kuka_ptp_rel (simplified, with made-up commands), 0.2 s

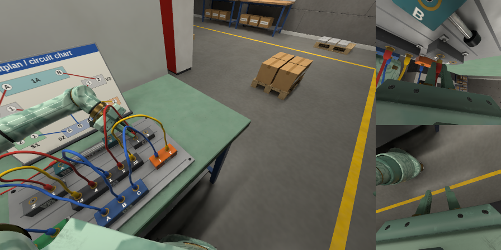R joints 136 90 -119 128 137 -120 31, 331 -397 178, 1 1 -100, 75 -67 0, 34. L joints 44 68 -45 94 -87 91 70, 430 304 78, -5 -74 -67, 100 -7 1, 13. Torso joints 341. Base. Head 12 47. Camera 142 17 497, 66 14 -74, 21 -98 0

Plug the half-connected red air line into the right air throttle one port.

R: PTP_REL {A1 0.00, A2 -0.08, A3 -0.01, A4 -0.02, A5 0.01, A6 0.04, A7 0.03}
L: PTP_REL {A1 -0.35, A2 -0.12, A3 -0.11, A4 -0.20, A5 0.04, A6 -0.34, A7 -0.26}
L: GRIP(0.5)
